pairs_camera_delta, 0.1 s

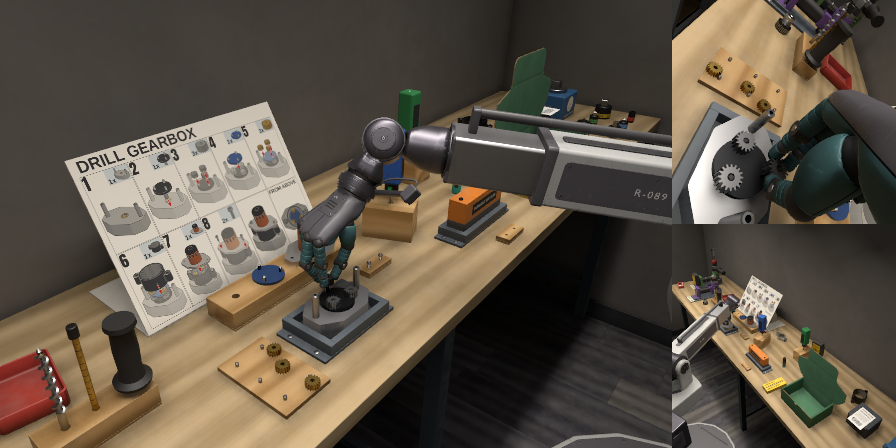R -13 82 883, -4 88 48, -80 26 -54, 12, tips 15 35 122, 24 62 123, 6 61 123, -8 29 64, -17 31 56. Base. Camera 575, -1 -88 -48

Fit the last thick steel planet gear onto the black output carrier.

position x=+0 y=+1 z=+0 rotation rx=+0.3 ry=+0.1 rz=-0.2 grip=-12 thumb thumb_x=+1 thumb_y=+13 thumb_z=-5 index index_x=-1 index_y=-6 index_z=-1 middle middle_x=+0 middle_y=-8 middle_z=-3 ring ring_x=+0 ring_y=+0 ring_z=-2 little little_x=+1 little_y=+0 little_z=+1
